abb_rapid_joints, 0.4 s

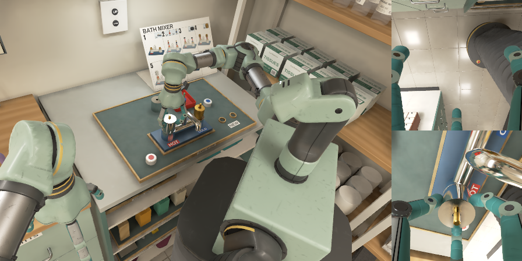R joints 94 57 -91 116 -123 111 61, 435 -284 123, 0 0 -100, -79 61 0, 46, tips 0 -31 146, 27 16 146, -27 16 146. L joints 115 54 -88 121 -110 126 -64, 379 247 271, 0 0 -100, 0 -100 0, 142, tips 0 82 147, 71 -41 147, -71 -41 147. Torso joints 376. Base. Camera 115 401 818, 21 -69 -69, -90 -42 14
T_ROB_R: MoveAbsJ [93.8,57.2,-90.9,116.3,-123.1,110.9,60.8], vmax, fine, tool0;
T_ROB_R: g_MoveTo 46.3;
T_ROB_R: Set_thumb [0.0,-31.0,146.0];
T_ROB_R: Set_index [26.6,15.6,146.4];
T_ROB_R: Set_middle [-27.3,15.7,146.1];
T_ROB_L: MoveAbsJ [115.3,53.6,-88.1,121.3,-109.6,125.6,-64.0], vmax, fine, tool0;
T_ROB_L: g_MoveTo 142.1;
T_ROB_L: Set_thumb [0.0,82.0,146.6];
T_ROB_L: Set_index [71.1,-41.1,146.5];
T_ROB_L: Set_middle [-71.1,-41.0,146.5];
Set_torso [375.9];
Set_base [0.0,0.0,0.0];

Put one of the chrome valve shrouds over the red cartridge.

T_ROB_R: MoveAbsJ [96.6,57.0,-90.6,115.8,-121.8,113.6,59.3], vmax, fine, tool0;
T_ROB_R: g_MoveTo 55.4;
T_ROB_R: Set_thumb [0.0,-36.4,146.1];
T_ROB_R: Set_index [31.2,18.3,146.7];
T_ROB_R: Set_middle [-31.6,18.5,146.4];
Set_base [-0.1,0.0,0.0];
